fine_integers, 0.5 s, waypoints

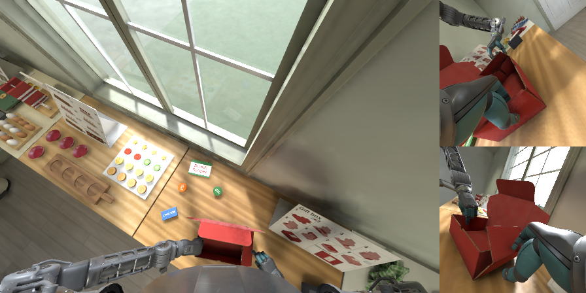R -33 -175 88, 28 43 -86, 84 33 44, 29, tips 15 16 124, 15 78 126, 6 43 74, -10 40 66. L 28 112 51, 19 -16 -97, 14 98 -13, 0, tips 15 -33 124, 17 -52 125, 7 -45 63, -10 -43 55. Base. Head 0 69. Camera 216 0 964, 36 0 -93, 0 -100 0
-3346,-17508,8786,16140,25554,8299,2925,1511,1626,12402,1524,7753,12554,602,4348,7418,-962,4049,6575,2829,11161,5132,1834,29282,-2154,30,1458,-3318,12360,1665,-5163,12476,659,-4532,6278,-984,-4326,5540,0,0,0,3,11988

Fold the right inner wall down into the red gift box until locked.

-2705,-13215,8898,13952,24400,7495,3021,1523,1615,12403,1477,7930,12602,546,4347,7412,-959,4041,6574,2932,11392,4591,1848,29273,-2127,0,1690,-5214,11738,2020,-3332,11645,661,-4516,6387,-981,-4281,5578,8,-3,5,4,11976
